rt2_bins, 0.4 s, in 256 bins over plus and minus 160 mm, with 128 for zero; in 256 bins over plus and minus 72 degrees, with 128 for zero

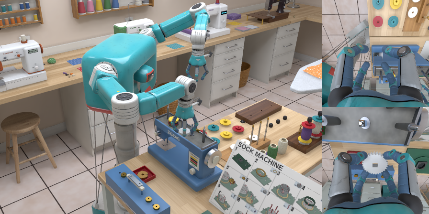R 406 -260 276, 1 0 -100, 26 -96 0, 46, tips 0 -31 123, 30 0 123, 0 29 123, -30 0 123. L 367 107 363, 1 0 -100, 98 19 1, 41, tips 0 27 123, 28 0 124, 0 -27 123, -28 0 123. Base. Camera 702 -1425 1058, -29 83 -49, 95 33 0

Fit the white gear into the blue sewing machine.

0 139 179 134 128 128 123 191 128 128 128 128 128 128 128 128 128 128 128 128 128 128 128 128 128 128 172 128 128 128 128 128 128 128 128 128 128 128 128 128 128 128
